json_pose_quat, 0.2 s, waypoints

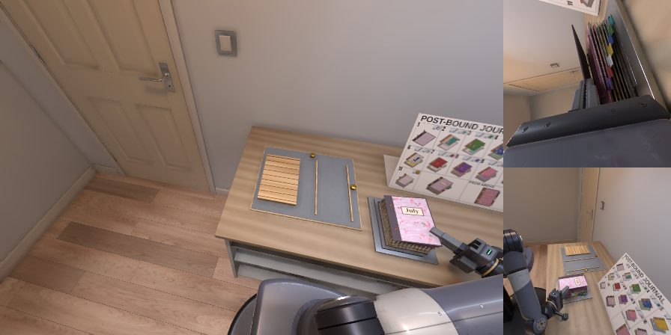R 405 -330 87, 64 75 -13, 0 -18 -98, 2. Base. Camera 15 168 732, 62 14 -77, 22 -97 0
{"arm": {"position": [0.405, -0.330, 0.087], "rotation": [0.602, -0.721, 0.218, -0.264], "gripper": 0.002}, "base": [0.000, 0.000, 0.000]}

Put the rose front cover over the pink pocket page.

{"arm": {"position": [0.405, -0.330, 0.086], "rotation": [0.603, -0.721, 0.218, -0.265], "gripper": 0.015}}
